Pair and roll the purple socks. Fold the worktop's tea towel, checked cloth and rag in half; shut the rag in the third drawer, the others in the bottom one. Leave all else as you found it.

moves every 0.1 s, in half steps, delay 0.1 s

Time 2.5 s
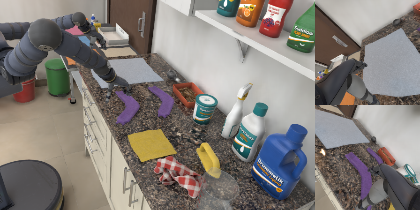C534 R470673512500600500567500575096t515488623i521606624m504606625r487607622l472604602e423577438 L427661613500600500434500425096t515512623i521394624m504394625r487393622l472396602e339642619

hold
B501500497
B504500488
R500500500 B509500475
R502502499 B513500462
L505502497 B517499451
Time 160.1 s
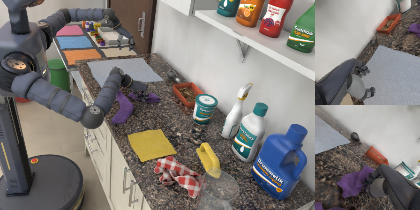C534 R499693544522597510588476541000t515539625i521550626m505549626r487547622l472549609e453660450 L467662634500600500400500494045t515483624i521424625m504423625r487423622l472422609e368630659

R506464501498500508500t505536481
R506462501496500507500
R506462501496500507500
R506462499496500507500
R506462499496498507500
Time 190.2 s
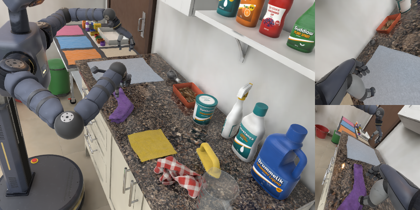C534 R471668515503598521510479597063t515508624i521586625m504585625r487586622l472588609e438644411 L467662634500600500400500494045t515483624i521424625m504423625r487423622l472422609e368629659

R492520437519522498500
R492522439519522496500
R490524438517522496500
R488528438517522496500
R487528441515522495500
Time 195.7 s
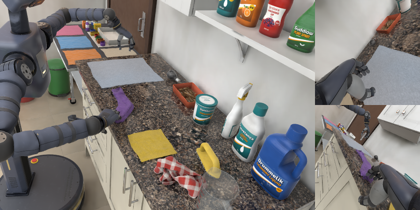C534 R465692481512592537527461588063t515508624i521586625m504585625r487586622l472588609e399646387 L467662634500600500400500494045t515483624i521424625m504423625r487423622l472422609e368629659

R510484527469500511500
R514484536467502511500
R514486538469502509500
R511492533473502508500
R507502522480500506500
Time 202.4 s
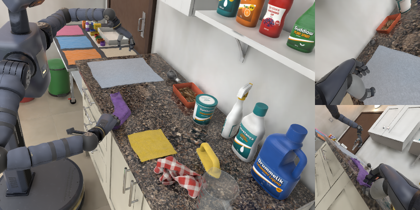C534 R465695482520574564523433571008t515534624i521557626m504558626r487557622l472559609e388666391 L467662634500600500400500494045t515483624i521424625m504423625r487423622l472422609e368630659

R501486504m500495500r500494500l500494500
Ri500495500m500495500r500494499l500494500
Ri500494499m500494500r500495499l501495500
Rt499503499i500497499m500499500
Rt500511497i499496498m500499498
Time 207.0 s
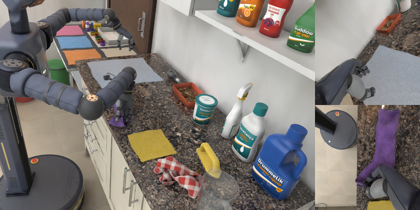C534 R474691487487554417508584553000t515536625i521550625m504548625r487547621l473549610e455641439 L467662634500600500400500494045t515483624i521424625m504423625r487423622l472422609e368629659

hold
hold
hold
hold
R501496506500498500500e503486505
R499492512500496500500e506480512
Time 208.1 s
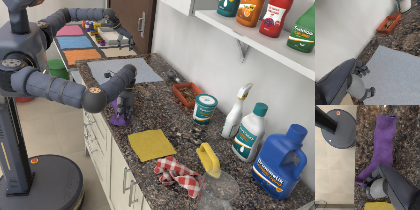C534 R475690492489553416507585553000t515536625i521550625m504548625r487547621l473549610e457635445 L467662634500600500400500495045t515483624i521424625m504423625r487423622l472422609e368629659

R502504519e506486520
R502502511
hold
R500498500
hold
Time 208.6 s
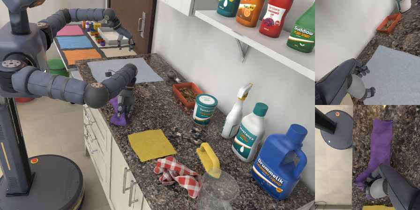C534 R475690495489553416507585553000t515536625i521550625m504548625r487547621l473549610e458633448 L467662634500600500400500494045t515483624i521424625m504423625r487423622l472422609e368630659

hold
R500500500
R500500498506502499500
R501502496517504496500
R499502496528504496500
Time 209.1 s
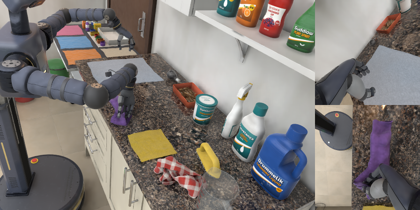C534 R476690495488556418508583556000t515536625i521550625m504548625r487547621l473549610e457633447 L467662634500600500400500494045t515483624i521424625m504423625r487423622l472422609e368630659

R499504494530504495500
R501504496523504497500
R500502498513502499500
hold
hold
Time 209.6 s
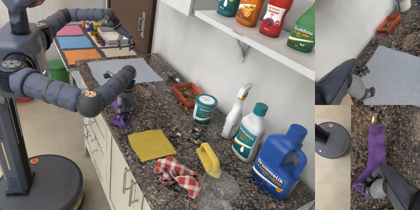C534 R475692494488571431512570570000t515536625i521550625m504548625r487547621l473549610e454635436 L467662634500600500400500494045t515483624i521424625m504423625r487423622l472422609e368630659

hold
R500498498515500497500t501516495i499492497m500498499r500502501l499502500
R499496496530500495500t500507497i500504500m500506500r500508501l498507500
R497496493536502494500t500497499i500511500m500514500r500512501l499514500
R499498494536504494500t500493500m500514501r500513500l500517500
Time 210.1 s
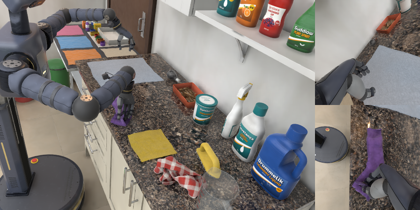C534 R475691494490582444514557581002t515537624i521553626m504554625r487554622l471555610e450637428 L467662634500600500400500494045t515483624i521424625m504423625r487423622l472422609e368630659

R501498496537504492500t500490501i500515499m500513501r501509499l501512500
R500500498537504492500t500493501i500509500m500506501r500508500l501507500
R500500500536504494500t500497500i500505500m500504500r500505500
R500500498536502494500m500502500e459514449
R499502498537500492500i500501500
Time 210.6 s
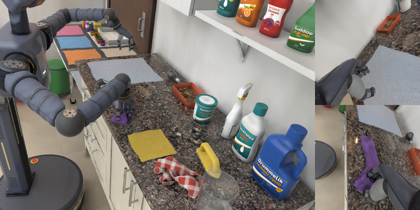C534 R476692495494596472520529594022t515528625i521565625m504565625r487565622l473568610e443641416 L467662634500600500400500494045t515483624i521424625m504423625r487423622l472422609e368630659

R499502496539500493500m500500501
R497502493537500492500m500499500
R497500493537500492500
R497502493537500492500
R500502492534500494500
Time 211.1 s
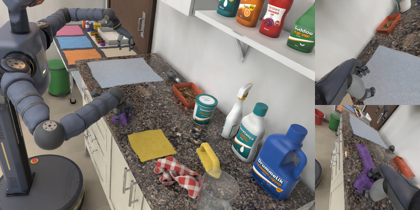C534 R476692495502600509520490597023t515528624i521566625m504565625r487566622l473568610e427646401 L467662634500600500400500494045t515483624i521424625m504423625r487423622l472422609e368629659

R501502494521500497500t500501500
hold
hold
R500502500500500500500
hold
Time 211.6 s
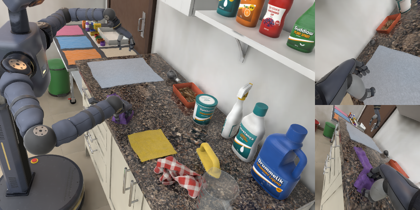C534 R476692495504598519520481596022t515529624i521566625m504565625r487566622l473568610e424647399 L467662634500600500400500494045t515483624i521424625m504423625r487423622l472422609e368629659

R498500500
Rt499499500
Rt499490500i500507500m500508500r500508500l500507500
R501500504t500485500i500511500m500511500r500511500l500511500
R501498506t500484500
R503496507t501491500i500505500
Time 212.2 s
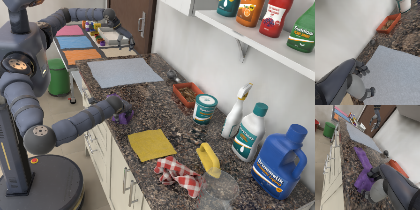C534 R476692495504598519520481596039t515519624i521573625m504573625r487574622l472576610e424648399 L467662634500600500400500494045t515483624i521424625m504423625r487423622l472422609e368629659

R502496509t500499500
R502496511t500503500
R502496511t500504500
R502498511
R502500509
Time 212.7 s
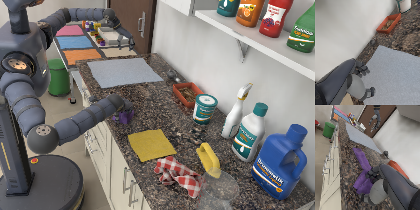C534 R476691498504598519520481596045t515516624i521576625m504576625r487577622l472579610e426648401 L467662634500600500400500494045t515483624i521424625m504423625r487423622l472422609e368629659

R503504507
R501504504
hold
hold
hold
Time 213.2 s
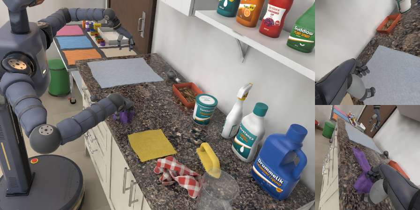C534 R477692499504598519520481596044t515517624i521576625m504576625r487577622l472579610e427648402 L467662634500600500400500494045t515483624i521424625m504423625r487423622l472422609e368629659

hold
R500492500511500498500
R498484500524500495500
R499478498532500493500
R499478496535500492500
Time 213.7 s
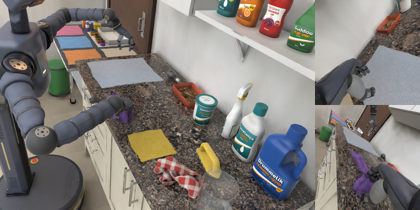C534 R477689500507594533519466592044t515517624i521576625m504576625r487577622l472579610e422650399 L467662634500600500400500494045t515483624i521424625m504423625r487423622l472422609e368629659

R498482491537500492500
R499486487534500494500e463516481
R500492490522500495500
hold
hold
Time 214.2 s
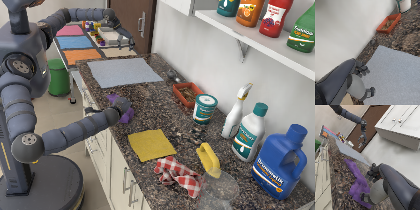C534 R476685498512584554517445582044t515517624i521576625m504576625r487577622l472579610e415653395 L467662634500600500400500494045t515483624i521424625m504423625r487423622l472422609e368630659

hold
hold
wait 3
R504502493496496501500t500502500i500497500m500497500r500497500
R508506485489494504500t500505500i500495500m500495500r500495500l500491500
R508512485481496504500i500495500m500495500r500495500
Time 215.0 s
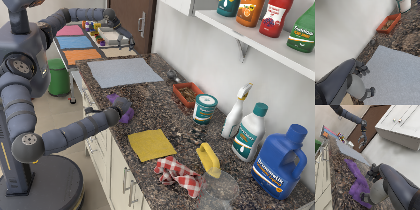C534 R477686497510585552516447584042t515518624i521575625m504575625r487575622l472579610e416653396 L467662634500600500400500494045t515483624i521424625m504423625r487423622l472422609e368630659

R500518490474498504500t500504500i500495500m500495500r500495500l500496499
R499520496472500506500t500504500i500495500m500495500r500495500l500498499
R500520502472500506500t500504500
R501516504474500504500t500499500i500499500m500499500r500498500l500498500
R503514505477500503500t500506499i500496499m500498499r500494500l500493500
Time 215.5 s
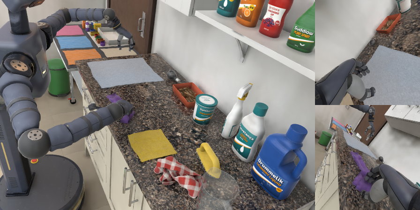C534 R477691495505595531516469594028t515525624i521567625m504567625r487568622l472571609e422649398 L467662634500600500400500494045t515483624i521424625m504423625r487423622l472422609e368630659

R501510506481500502500t501511498i500494499m500497499r500494500
R499506504487500501500t501513497i500493498m500496499
Rr500497500l500497500
R500500500t500502500i500498500m500498500r500497500l500497500
Rt499497501
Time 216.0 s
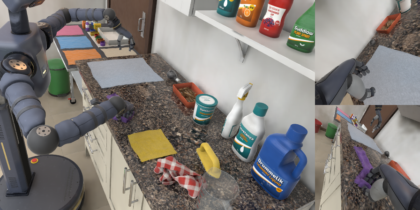C534 R477693496504598519517481597012t516536622i521561624m504564624r487562622l472564609e425649400 L467662634500600500400500494045t515483624i521424625m504423625r487423622l472422609e368630659

Rt499495502i500501501
Rr500498500l500498500
Rm500499501
Rt500498501r500498500
hold
Rl500499500
Rt500501500i500499501m500499500r500499500
R500502502t501510497i500494499m500496499l500499500
R501502504t502522492i499488496m500493497r500499500l501499500
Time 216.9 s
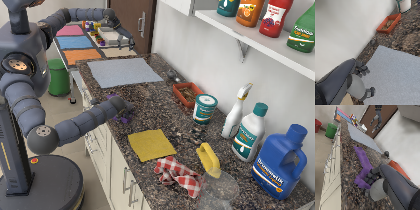C534 R477693495504598519517480597017t515530624i521561625m504562625r487557622l472559609e425649401 L467662634500600500400500494045t515483624i521424625m504423625r487423622l472422609e368630659

R501502504502500500500t504532486i499482493m500490496r500498500l501498500
R501502502506500499500m500492497
R501500502513500499500
R500500502519500496500t504525488i499483494m501492498r500498500l500498500
R498502501526500496500i499482493m501492497r500498500
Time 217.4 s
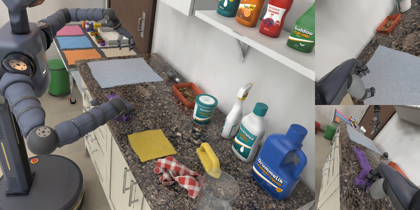C534 R478693497504597524517476596002t515541622i521558625m504557624r487555622l473557609e425650400 L467662634500600500400500494045t515483624i521424625m504423625r487423622l472422609e368630659

R498500500532500495500t503526488m501491497r500497500l500497500
R500500498536500494500t503526487i497481492m500490496l500497500
R500500498534500494500t503526487r500498500e471526491
R500500498524500495500t503526487i496480492r500498500
Rm501490496l500499500
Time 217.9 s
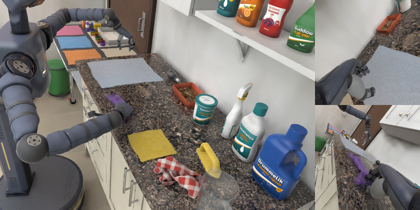C534 R478692498509585552514447584000t515542622i521558625m503556625r487552622l473553609e416656397 L467662634500600500400500495045t515483624i521424625m504423625r487423622l472422609e368630659

Rt504527487
Rt504527486i497479491m501489496r500499500l500499500
R500500502m501489495r500498500l500498500
Rt504528486i497478491
hold
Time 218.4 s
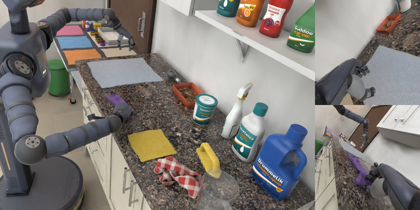C534 R478692498509584554514445583000t514542622i519558626m504556626r487550622l472552609e416657397 L467662634500600500400500494045t515483624i521424625m504423625r487423622l472422609e368630659

hold
Rt504529485i498477490m501489495l500499500
R500498500498500501500m501488495r500499500
R500490502489500502500
R501484504481500502500
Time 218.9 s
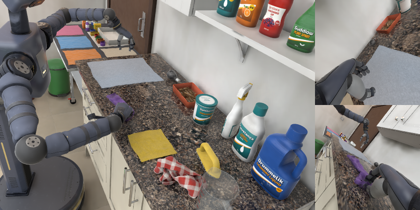C534 R478691498509586551514448584000t515542623i520558626m505556626r487548622l472550609e417655397 L467662634500600500400500494045t515483624i521424625m504423625r487423622l472422609e368630659

R501482504477500503500
R501482504476500505500
R501484504476500505500i499477490
R501488506474500504500
R501488506474500504500t504530484
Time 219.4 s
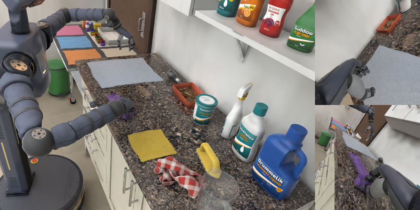C534 R478688498506595531516468594000t516541623i522557626m505555626r487548622l472550609e424649399 L467662634500600500400500494045t515483624i521424625m504423625r487423622l472422609e368630659

R500488508474498504500
R500490508474498504500
R502492511472498504500
R502494511472500504500e540476532
R502494511474500504500
